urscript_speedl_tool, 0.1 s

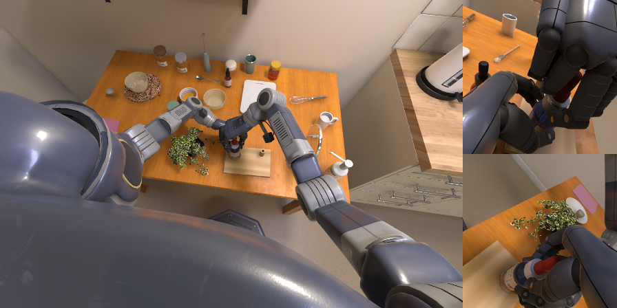R 13 660 339, 1 100 -1, -99 1 -17, 25, tips 15 27 124, 23 67 125, 6 66 125, -10 42 56, -22 42 51. L 14 709 344, 30 56 -77, -93 0 -36, 37, tips 15 -18 124, 24 -70 125, 7 -71 125, -10 -43 56, -22 -42 50. Base. Head 22 66. Camera 783, 0 91 41, 100 0 0

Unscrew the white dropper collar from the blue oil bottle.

speedl(in_tool([0.000, 0.000, 0.000, 0.00, 0.00, 0.00]), a=5) # right
rq_move(226) # right
set_thumb([-0.010, -0.080, 0.020]) # right
set_index([0.000, 0.020, 0.010]) # right
set_middle([0.000, 0.020, 0.010]) # right
set_ring([0.000, 0.000, 0.000]) # right
set_little([0.000, 0.000, 0.000]) # right
speedl(in_tool([0.000, 0.000, 0.000, 0.00, 0.00, 0.00]), a=5) # left
rq_move(197) # left
set_thumb([0.000, 0.000, 0.000]) # left
set_index([0.000, 0.000, 0.000]) # left
set_middle([0.000, 0.000, 0.000]) # left
set_ring([0.000, 0.000, 0.000]) # left
set_little([0.000, 0.000, 0.000]) # left
set_base([0.000, 0.000, 0.00])
set_head([0.00, 0.00])
